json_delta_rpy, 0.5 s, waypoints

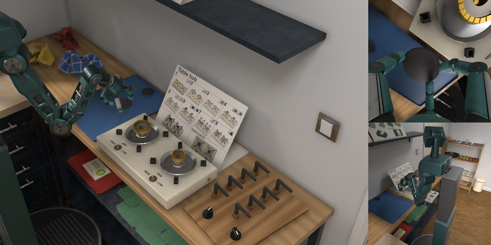R 431 -122 136, 18 2 -98, -98 -8 -18, 63, tips 0 -64 152, 24 14 135, -24 14 135. Base. Camera -404 -1516 1343, 51 59 -63, 76 -66 0

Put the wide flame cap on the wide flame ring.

{"arm": {"position": {"x": -11.7, "y": -124.0, "z": 6.8}, "rotation": {"roll": -0.1, "pitch": 0.0, "yaw": -7.8}, "grip": 0.33, "thumb": {"thumb_x": 0.0, "thumb_y": 21.3, "thumb_z": -1.0}, "index": {"index_x": -11.1, "index_y": -6.4, "index_z": -5.5}, "middle": {"middle_x": 11.0, "middle_y": -6.0, "middle_z": -5.3}}, "base": {"forward": 0.1, "left": 0.0, "turn_left": 0.0}}
